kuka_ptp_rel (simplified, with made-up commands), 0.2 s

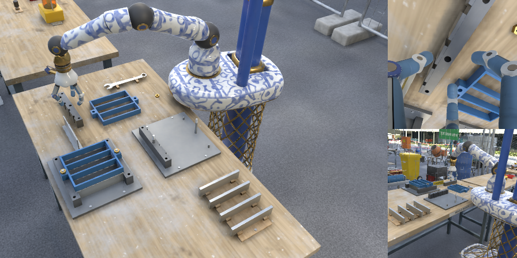R joints -17 59 -34 67 33 65 147, 648 -5 68, -1 1 -100, -97 -25 1, 63, tips 0 -40 147, 34 20 147, -34 20 146. Torso joints 575. Base. Camera 636 1273 1031, -29 -67 -68, -94 35 5

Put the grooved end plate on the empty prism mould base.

PTP_REL {A1 0.08, A2 0.69, A3 0.24, A4 -0.02, A5 0.24, A6 -0.65, A7 -0.06}
